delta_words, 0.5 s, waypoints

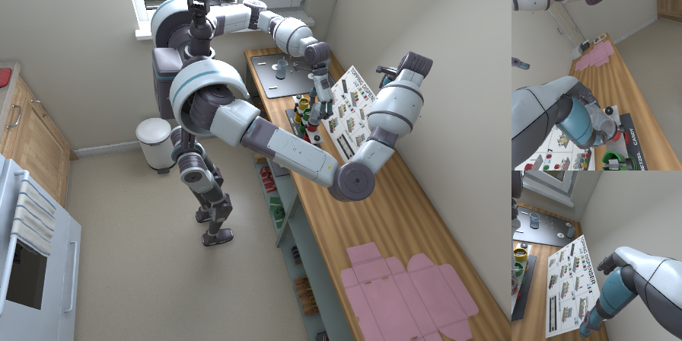R 576 783 927, 1 100 0, 34 0 94, 119, tips 21 -14 152, 30 130 154, 6 130 155. L 347 938 979, 1 100 0, -47 0 88, 50, tips 22 -22 153, 30 -91 155, 6 -93 155. Base. Camera 2012, 6 83 56, 100 -7 0

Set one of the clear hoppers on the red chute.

R up 1t500500500i500500500 L down 12 tipaway 0 close 15t501485498i500510498m500505499 B500500500
